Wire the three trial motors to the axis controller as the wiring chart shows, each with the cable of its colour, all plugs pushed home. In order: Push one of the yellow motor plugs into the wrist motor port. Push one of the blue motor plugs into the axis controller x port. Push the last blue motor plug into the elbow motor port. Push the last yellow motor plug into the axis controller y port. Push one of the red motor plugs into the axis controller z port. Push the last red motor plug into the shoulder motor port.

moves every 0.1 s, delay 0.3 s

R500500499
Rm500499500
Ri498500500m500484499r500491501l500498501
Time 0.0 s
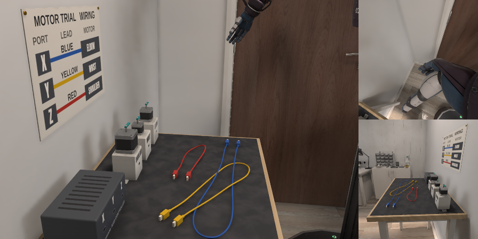C519 R554530609439574472507540591080t513490603i518589604m503590605r489590602l476588586e626455633

Ri496500500m500463488r500464495l502480506
Ri496500500m501453468r502446473l505455497
Ri497500500m502465463r502457456l506449473
Rl503468461
Rm501496489l502490471
Rm500499494l501500488
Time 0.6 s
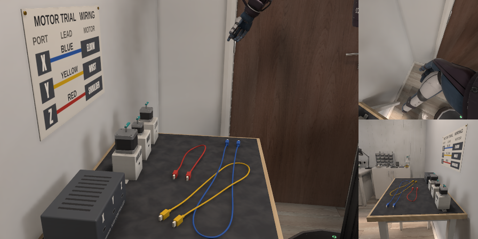C519 R554530609439574472507540591064t513490603i514589604m504545584r490542587l480554589e626455634

Rr500500496l501500495
R500501498m500500497r500500498l500500498
R500506498r500500498l500500498e500507500
R500514499r500500499e501514500
R500521499l500500499e501521500
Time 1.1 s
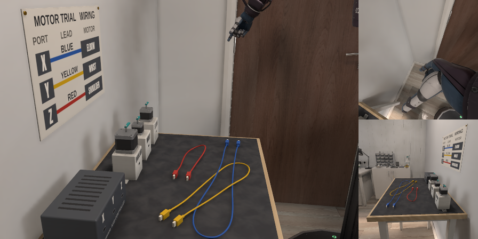C519 R554530609439574472507540591060t513489603i513589604m505536563r491533557l482533552e626455634

R500525499e500526501
R500527499r500501499e499527501
R501526499e499526501
R500521498e500522501
R500518498e500519500
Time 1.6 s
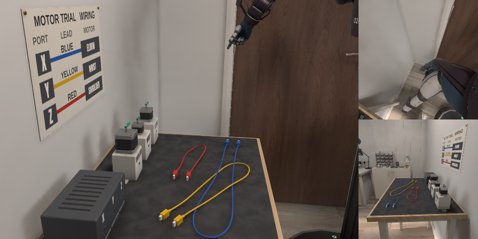C519 R554540609439574472507540591061t513489603i513589604m505537563r491533556l482533551e626464634

R500518498e500519500
R500518499e501518500
R500519499e501520500
R500520499e501520500
R501520499e500520500
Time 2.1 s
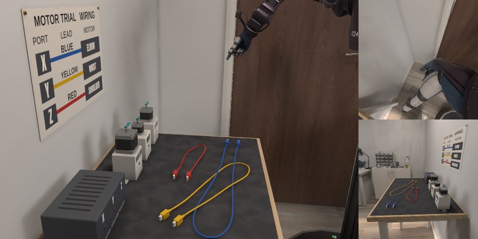C519 R554551609439574472507540591061t513489603i513589604m505537563r491534555l482533550e625475634

R501518499e500518500
R500516498e500517500
R500513498e501513499
R500506499e502506498
hold
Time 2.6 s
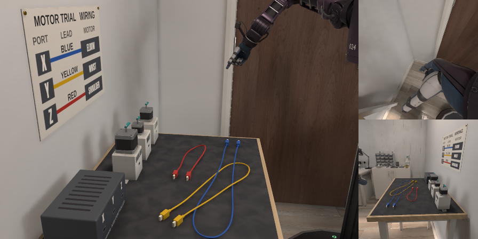C519 R554561609439574472507540591061t513489603i513589604m505537563r491534555l482533550e625485634

hold
hold
hold
hold
B501501502
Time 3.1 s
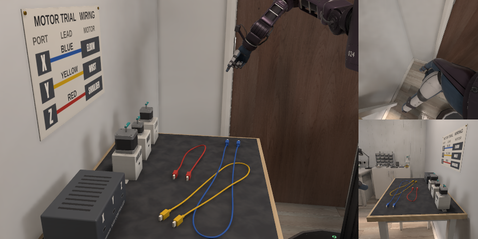C519 R554563609439574472507540591061t513489603i513589604m505537563r491534555l482533550e626489633

B504503508
B509507518
B514512529
B518516539
B522519548
B526522556
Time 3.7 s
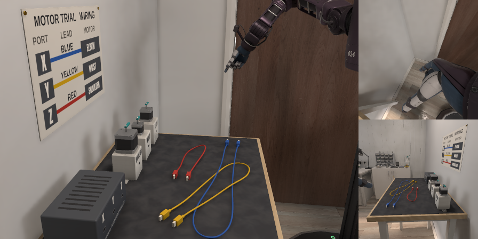C519 R551563605439574470504541591061t513489603i513589604m505537563r491534555l482533550e621489630

B529525563
B531528568
B533531573
B534532577
B535533578
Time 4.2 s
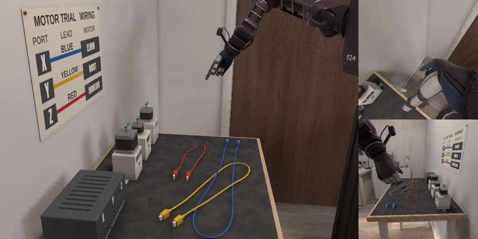C519 R528563566446574459487540591061t513489603i513589604m505537563r491534555l482533550e593489604

B536533579
B535532578
B534531576
B532529571
B530527566
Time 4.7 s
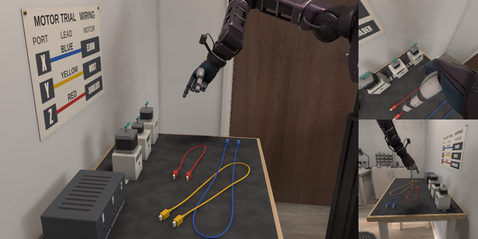C519 R509563500460574446461540583061t513489603i513589604m505537563r491534555l482533550e560489556

B528525560
B524521552
B520518544
B516514536
B512510525
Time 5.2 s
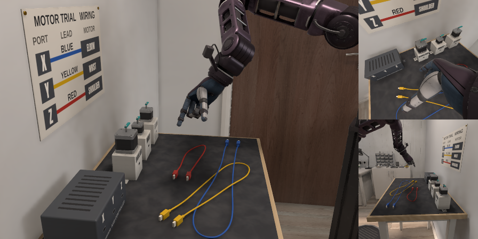C519 R509564437476574437441540570061t513489603i513589604m505537563r491534555l482533550e544489505

B507505514
hold
hold
hold
hold
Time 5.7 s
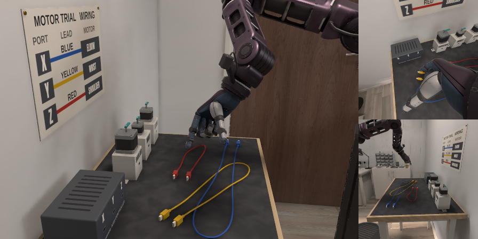C519 R515564410484574435433540562061t513489603i513589604m505537563r491534555l482533550e541489481

hold
hold
hold
R501500501498505495500t500502501i500498501
R500500501495511490500t500512501i500489501
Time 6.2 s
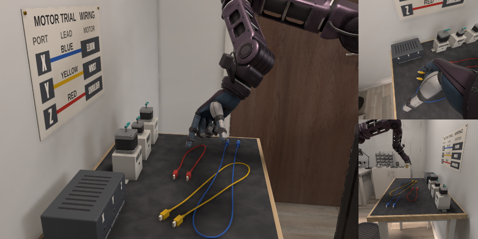C519 R515563410484574434433540562061t513489603i513589604m505537563r491534555l482533550e541489481

R500500502494514488500
R499500503494514488500t500513500i500487500
R499501503494513487500t500511500i500488500
R499501503494513487500t500512500i500487500
R500502504494514487500t500513500i500487500
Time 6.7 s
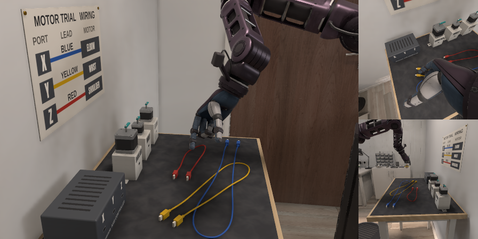C519 R515564411484572433446551567046t513499605i513579605m505537563r491534555l482533550e541489482

R500502504494514488500t500510500i500489500
R499502504494513488500t500508500i500495500
R499502504494513487500t500502500i500496500
R499503504494513487500t500503500
R499504504494513488500t500503499i500496499
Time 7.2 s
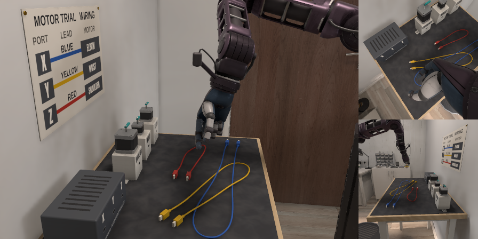C519 R514564413483568429477567570020t513516605i513561605m505537563r491534555l482533550e542490485

R499504504494514488500t501512497i501488497m500500498r500500498l500500498
R499504505494514488500t500503499i500497499m500500499r501500500l500500499
R499505505494513487500t501508498i501493498m500500498r500500499l500500499
R499506505494513487500t499495502i499507502m500500501r500500501l501500501
R499507504494513488500i499506502
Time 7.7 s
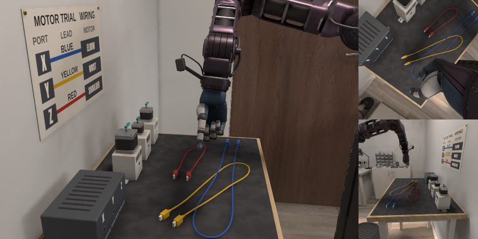C519 R513566415480564426510576564009t513523604i513553604m505536562r491534555l482533550e542492487

R499507504494513488500
R499507505494514487500t500498500
R499507505494514487500
R499508504494513488500
R499510504494513488500
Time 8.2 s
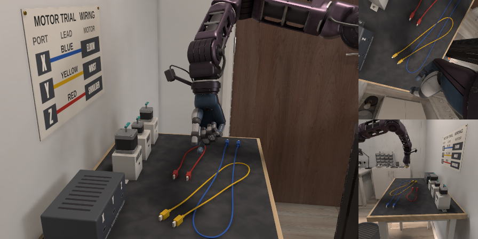C519 R512569418477561424542577549011t512522605i513556605m505536562r492534555l482533550e543494489

R499510504494513488500
R499511505494513488500
R499511505494514488500
R499512504494514487500
R499513503494513487500
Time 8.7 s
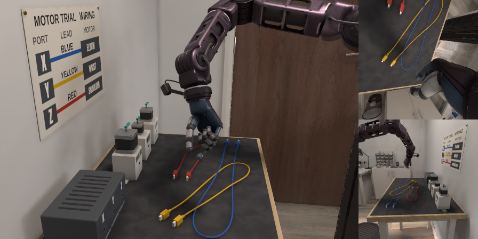C519 R510574420472559424568568528012t513522604i513556606m505537562r492534555l483533550e543498491

R499514504494513488500
R499514504494513488500
R499515504494513488500
R500517503494514487500
R500517503494514487500
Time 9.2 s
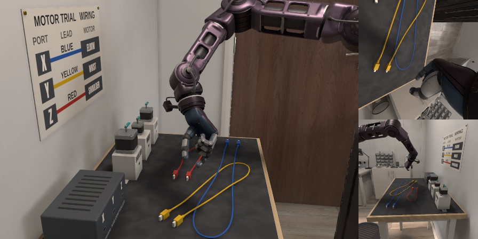C519 R509581423467558426586551502012t513522604i513556606m505537562r492534555l483533550e542503491

R499517502494513488500
R499518502494513488500
R499520502494513488500
R499521501494514487500
R499521500494514488500
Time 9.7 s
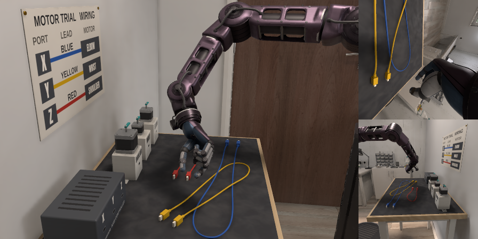C519 R508589425462558428592529475012t513522604i513556606m505537562r492534555l483533550e541510490

R499521499495513488500
R499521499495512489500
R499520498496510491500
R499512498498506495500
R500504498
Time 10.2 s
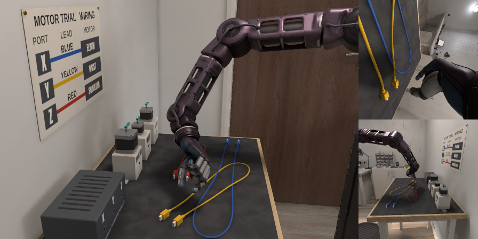C519 R507600425459560431587505452012t513522604i513556606m505537562r492534555l483533550e541520487

hold
hold
hold
hold
hold
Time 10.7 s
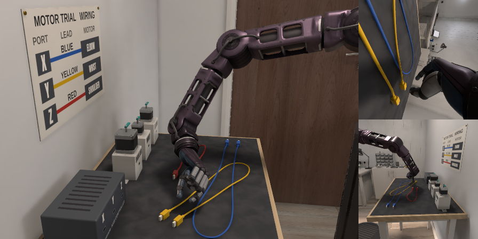C519 R506606425458561433582495444012t513522604i513556606m505537562r492534555l483533550e541526485

R502499499
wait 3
R497499492500500501500
R493501484501500501500
R491507481502500501500
R492513483502500502500
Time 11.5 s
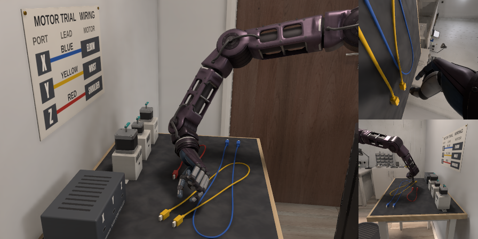C519 R506606424458561433582496444012t513522604i513556606m505537562r492534555l483533550e541526486

R496516489
R499516495
R501514499
R501512500
hold
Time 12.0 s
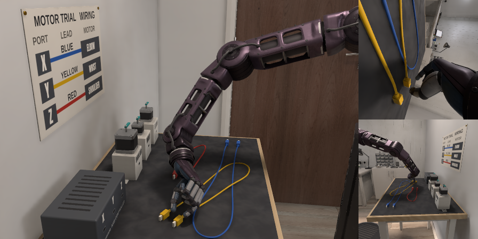C519 R502611417457561434583498444012t513522604i513556606m505537562r492534555l483533550e541534480

R501502499
R501500499501501500500
hold
R501499500
R501499500
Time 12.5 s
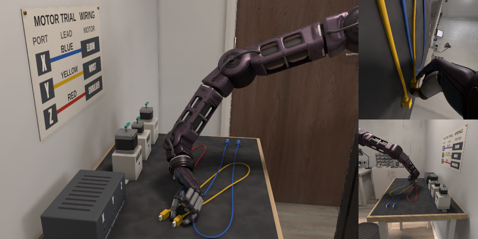C519 R502615417456561434583499444012t513522604i513556606m505537562r492534555l483533550e542538478

Rt500505500i500494500
hold
Rt500505500i500494500
Rt500504500i501494500
Rt500504500i501494500
Rt500501500i500497499
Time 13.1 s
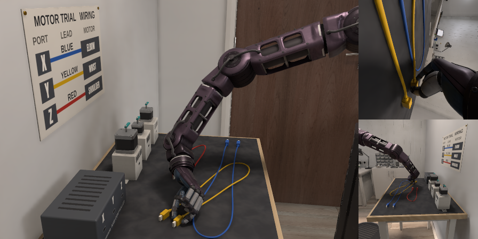C519 R502615417456562435582499443005t513526604i513551606m505537562r492534555l483533550e542538478

Rt501511496i502488495m500500499r500500499l500500499
Rt502521491i504479489m500500497r500500497l500500498
Rt503528487i505474486
Rt503527488m500500497l501500498
Rm500500497r500500498l501500498
